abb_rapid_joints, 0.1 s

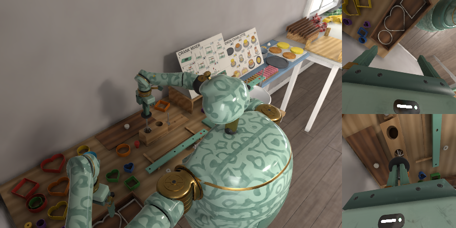R joints 100 2 -106 38 -105 100 99, 620 -85 1032, 0 0 -100, -100 9 0, 7. L joints 91 103 -69 137 -122 127 -70, 256 416 1117, -1 1 -100, -86 -50 0, 110. Torso joints 371. Base. Camera -269 556 1943, 56 -52 -65, -68 -74 0
T_ROB_R: MoveAbsJ [99.8,2.2,-106.5,38.5,-105.4,100.0,98.9], vmax, fine, tool0;
T_ROB_R: g_MoveTo 7.4;
T_ROB_L: MoveAbsJ [91.2,103.3,-68.8,136.7,-121.8,126.6,-69.9], vmax, fine, tool0;
T_ROB_L: g_MoveTo 110.0;
Set_torso [371.2];
Set_base [0.0,0.0,0.0];

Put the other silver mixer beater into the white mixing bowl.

T_ROB_R: MoveAbsJ [103.3,2.1,-106.8,38.2,-104.9,103.8,96.7], vmax, fine, tool0;
T_ROB_R: g_MoveTo 0.4;
T_ROB_L: MoveAbsJ [91.1,103.4,-68.8,136.7,-121.7,126.5,-69.9], vmax, fine, tool0;
